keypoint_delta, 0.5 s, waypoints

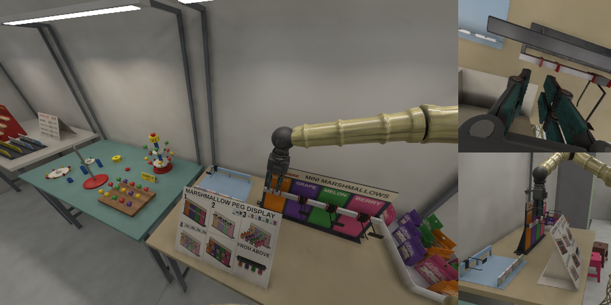R 200 496 496, 0 100 -1, 93 0 -38, 24. Base. Camera 761, 0 55 84, 100 0 0

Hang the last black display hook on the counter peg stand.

R364523598485499507514499495 B500500500
